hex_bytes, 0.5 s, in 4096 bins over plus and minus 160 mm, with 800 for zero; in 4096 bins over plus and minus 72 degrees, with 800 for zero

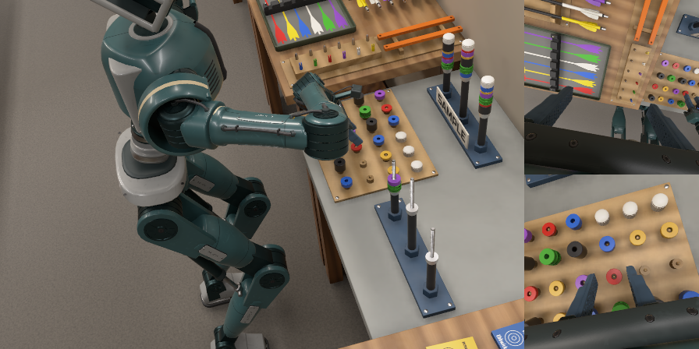R 46 1198 1256, 46 88 11, 21 1 -98, 44. L 26 873 1671, 0 100 0, 21 0 -98, 110. Base. Camera 2049, -11 72 69, 99 16 0

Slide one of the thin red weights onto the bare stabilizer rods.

73580297B80080080099C800800800800800800000800800800
